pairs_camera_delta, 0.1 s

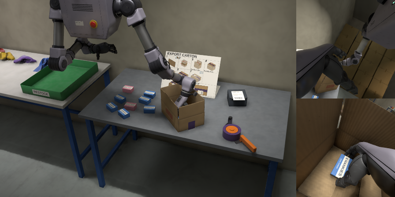R 231 117 2059, 30 86 41, -89 41 -21, 80, tips 15 1 124, 25 96 125, 5 96 125, -12 43 56, -28 40 51. L -270 -289 2018, 36 63 -69, -84 54 5, 96, tips 15 12 123, 26 -104 125, 5 -107 125, -16 -107 121, -40 -102 103. Base. Camera 2043, -7 -84 -54

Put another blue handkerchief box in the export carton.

R: position x=-2 y=-35 z=-23 grip=+5 thumb thumb_x=+0 thumb_y=-4 thumb_z=+0 index index_x=+0 index_y=+2 index_z=+0 middle middle_x=+0 middle_y=+2 middle_z=+0 ring ring_x=+0 ring_y=-2 ring_z=+6 little little_x=+0 little_y=-1 little_z=+4 | L: position x=+0 y=+0 z=+0 thumb thumb_x=+0 thumb_y=+0 thumb_z=+0 index index_x=+0 index_y=-2 index_z=-1 middle middle_x=+0 middle_y=+0 middle_z=+0 ring ring_x=+0 ring_y=+1 ring_z=+1 little little_x=+0 little_y=+0 little_z=+0
